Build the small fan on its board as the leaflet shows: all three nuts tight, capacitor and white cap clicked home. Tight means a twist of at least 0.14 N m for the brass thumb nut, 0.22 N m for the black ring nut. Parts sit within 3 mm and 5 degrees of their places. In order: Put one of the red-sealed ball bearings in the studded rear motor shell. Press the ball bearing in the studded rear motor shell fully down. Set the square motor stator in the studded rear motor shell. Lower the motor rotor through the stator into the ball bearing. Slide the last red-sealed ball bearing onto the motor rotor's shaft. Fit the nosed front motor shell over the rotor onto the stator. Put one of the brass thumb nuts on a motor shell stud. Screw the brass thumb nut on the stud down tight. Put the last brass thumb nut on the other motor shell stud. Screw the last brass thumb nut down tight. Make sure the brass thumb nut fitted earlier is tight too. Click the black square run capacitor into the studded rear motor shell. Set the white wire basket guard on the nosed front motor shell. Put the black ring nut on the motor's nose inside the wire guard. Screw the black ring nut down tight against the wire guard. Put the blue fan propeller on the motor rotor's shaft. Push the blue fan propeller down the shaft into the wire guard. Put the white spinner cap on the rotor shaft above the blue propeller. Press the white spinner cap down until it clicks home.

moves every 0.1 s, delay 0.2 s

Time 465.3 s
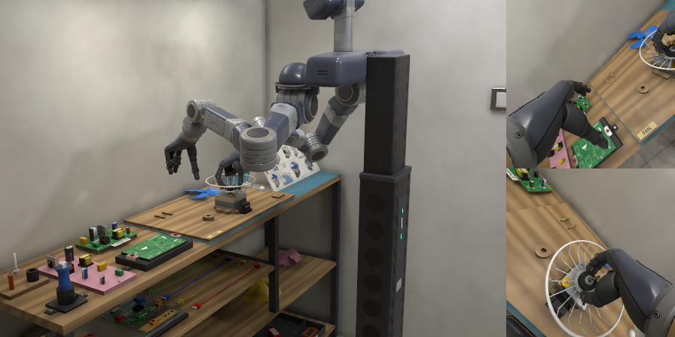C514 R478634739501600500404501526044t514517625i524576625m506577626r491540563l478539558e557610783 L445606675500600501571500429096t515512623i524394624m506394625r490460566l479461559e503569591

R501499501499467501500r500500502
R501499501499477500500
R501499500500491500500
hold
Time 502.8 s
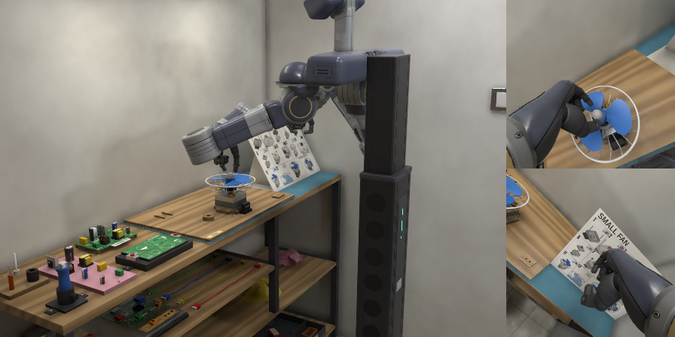C514 R546603811499600499407500536014t517527606i517568608m506544574r490541566l478539560e615611783 L477618739513598513583496444019t515477624i515429625m507456574r490460566l479460559e463578645

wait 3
Lt500495500i500505500
hold
Lt500495500i500505500
Lt500496500i500505500
Lt500496500i500505500
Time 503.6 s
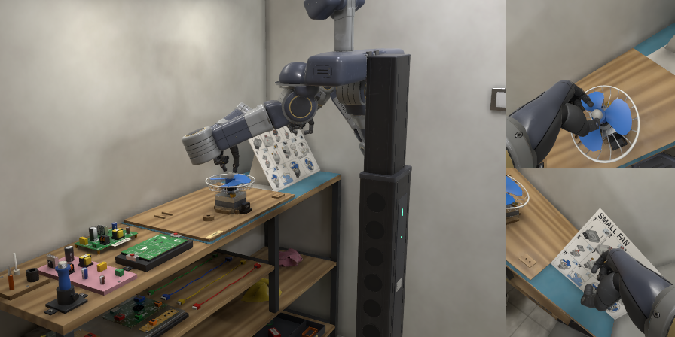C514 R546603811499600499407500536014t517527606i517568608m506544574r490541566l478539560e615611783 L477618739513598513583496444014t515474624i515433626m507456574r490460566l478461560e463578645

Lt499496500i500505500
Lt499496500i500506500
Lt500496500
Lt500496500
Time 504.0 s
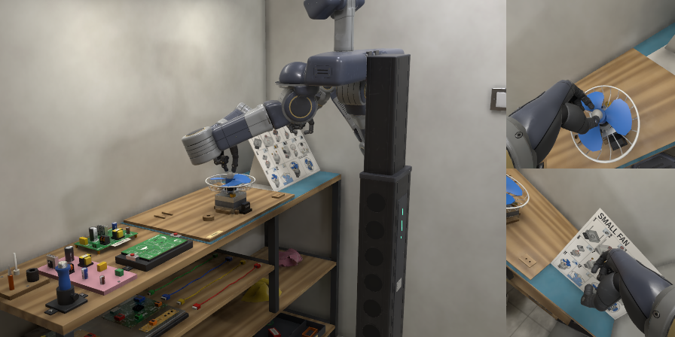C514 R546603811499600499407500536014t517527606i517568608m506544574r490541566l478539560e615611783 L477618739513598513583496444005t515468624i515439626m507456574r490460566l478461560e463578645

Lt501496499i501505499l500500499
Lt501487496i502514495m500500498r500500498l501499498
Lt500497499i500504499m499500500r500500499l501500500
L501499500498500503500t500492497i501507497m500500498r500499498l500500499
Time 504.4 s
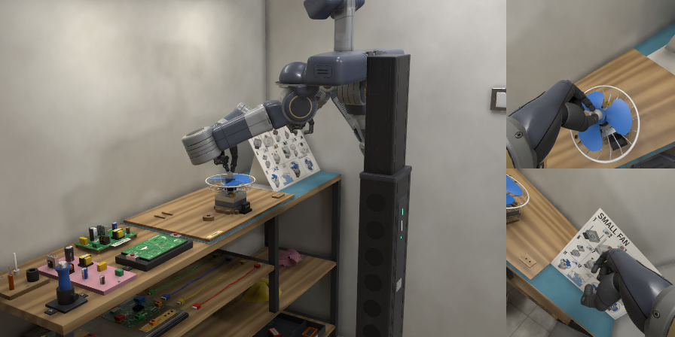C514 R546603811499600499407500536014t517527606i517568608m506544574r490541566l478539560e615611783 L477618739513598513583496444000t515464624i516444625m507456574r490460566l478461560e463578645

L502498500493500507500t499502501i499495501m500500501r500500501l500500501
L503499501491500509500
L503500501493500508500
L502503500495500505500
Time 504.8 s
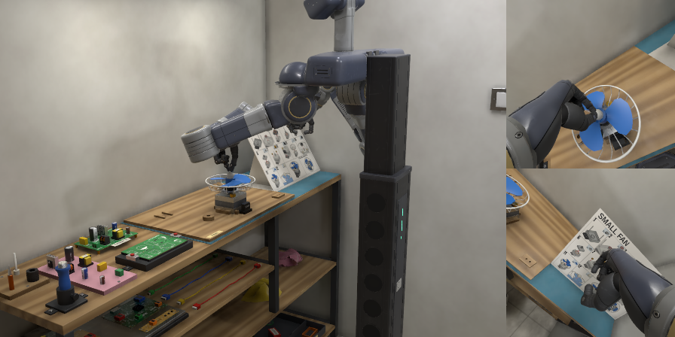C514 R546603811499600499407500536014t517527606i517568608m506544574r490541566l478539560e615611783 L477618739508599508583498444000t515460623i517448624m506456573r490460565l479461559e461576650

L501506499
L501508498
L501509498
L501511498500500500500t501500500
